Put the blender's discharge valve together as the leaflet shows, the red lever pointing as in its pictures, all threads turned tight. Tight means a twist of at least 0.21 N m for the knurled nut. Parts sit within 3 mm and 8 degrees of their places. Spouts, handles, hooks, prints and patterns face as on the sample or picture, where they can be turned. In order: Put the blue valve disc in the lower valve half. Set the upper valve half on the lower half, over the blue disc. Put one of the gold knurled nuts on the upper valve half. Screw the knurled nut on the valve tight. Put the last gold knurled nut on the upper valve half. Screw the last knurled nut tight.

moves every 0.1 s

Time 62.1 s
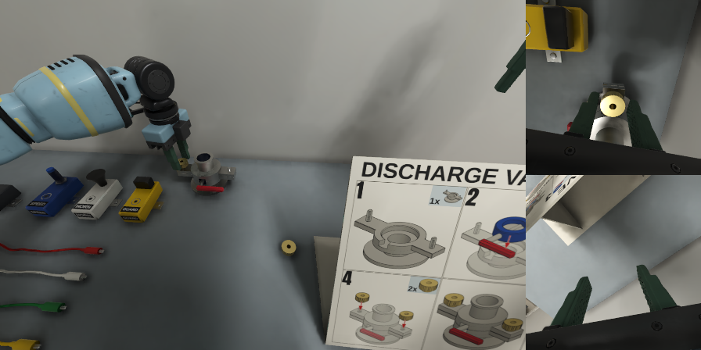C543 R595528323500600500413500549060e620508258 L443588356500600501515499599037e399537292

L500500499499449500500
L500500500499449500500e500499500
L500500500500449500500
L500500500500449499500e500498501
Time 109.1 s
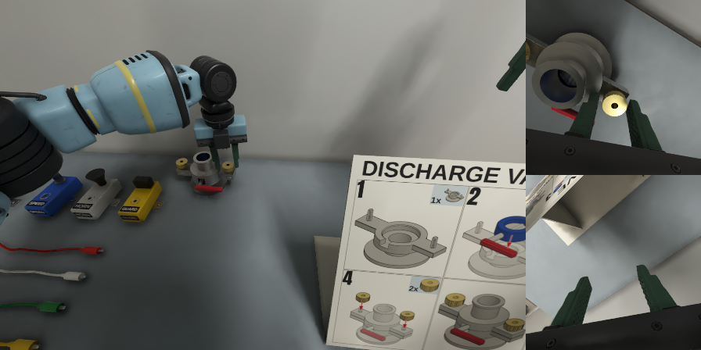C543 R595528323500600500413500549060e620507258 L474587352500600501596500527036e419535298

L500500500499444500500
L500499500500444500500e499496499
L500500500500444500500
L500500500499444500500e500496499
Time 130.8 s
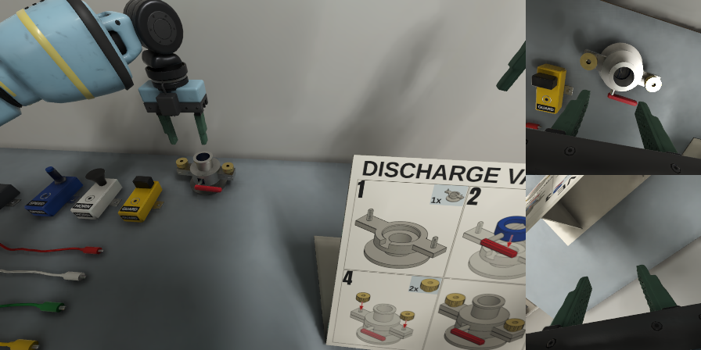C543 R595528323500600500413500549060e620507258 L453567349501600500600499497060e404526293

L473498497e480497490
L483499498
L492501499
hold
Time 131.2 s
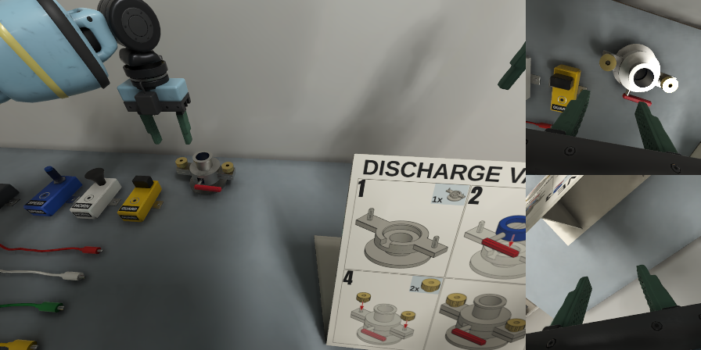C543 R595527323500600500413500549060e620507258 L447566348501600500600499497060e398525290

L500500500
hold
hold
hold
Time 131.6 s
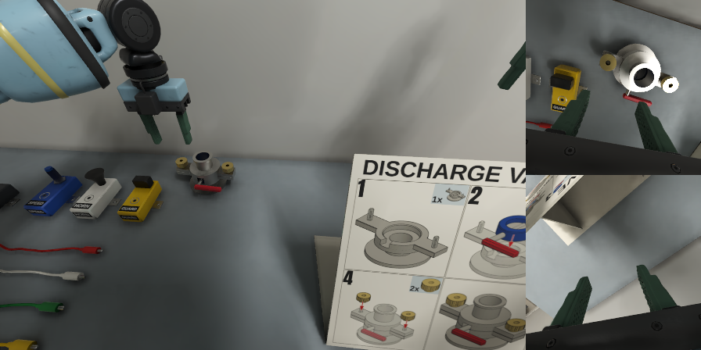C543 R595527323500600500413500549060e619507258 L447566348500600500600500497060e398525290

hold
hold
hold
hold
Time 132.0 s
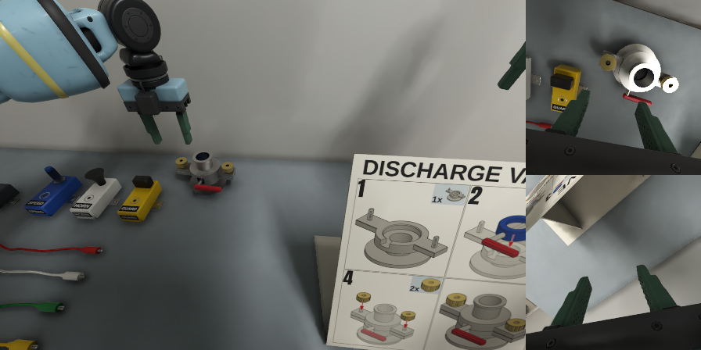C543 R595527323500600500413500549060e619507258 L447566348500600500600500497060e398525290

done
